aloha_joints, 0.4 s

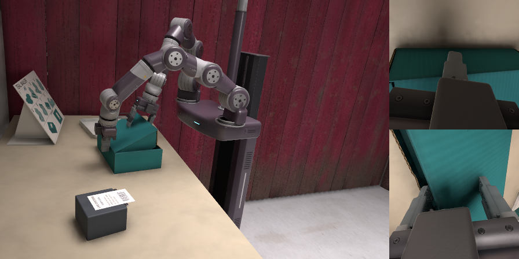R joints -32 2 41 107 -39 17 -20, 391 -29 135, 33 -1 -94, 94 -2 33, 77. L joints -10 55 4 77 24 45 -10, 551 39 74, -1 -28 -96, -5 -96 28, 0. Torso joints 670. Base. Camera 859 1165 551, -51 -80 -30, -86 50 11
[-0.174, 0.960, 0.064, 1.338, 0.411, 0.779, -0.172, 0.00, -0.565, 0.036, 0.714, 1.872, -0.679, 0.301, -0.352, 0.82, 0.670, 0.000, 0.000, 0.000]

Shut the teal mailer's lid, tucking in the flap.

[-0.173, 0.978, 0.023, 1.363, 0.412, 0.777, -0.174, 0.00, -0.575, 0.036, 0.774, 1.861, -0.705, 0.267, -0.316, 0.88, 0.669, 0.000, 0.000, 0.000]
